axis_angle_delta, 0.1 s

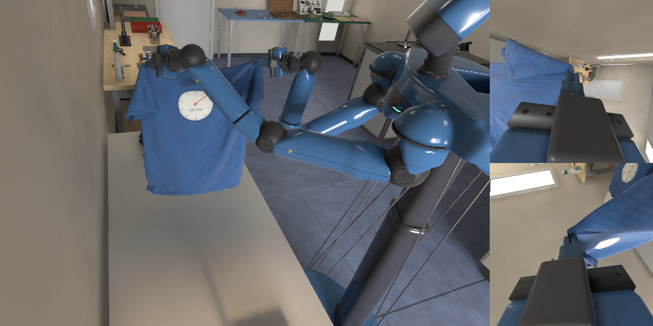R 547 -216 672, 86 -44 -27, -25 10 -96, 2. L 874 -25 669, 80 -46 -38, 11 -51 85, 3. Base. Camera 409 926 1061, 9 -80 -60, -98 -19 10

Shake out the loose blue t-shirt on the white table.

right position: 0.1 -0.2 2.0; rotation: -0.41 -0.90 -0.12 2.0; gripper: 0.1
left position: 0.1 -0.3 2.0; rotation: -0.69 -0.70 -0.17 1.8; gripper: 0.0
base: 0.0 0.0 0.0
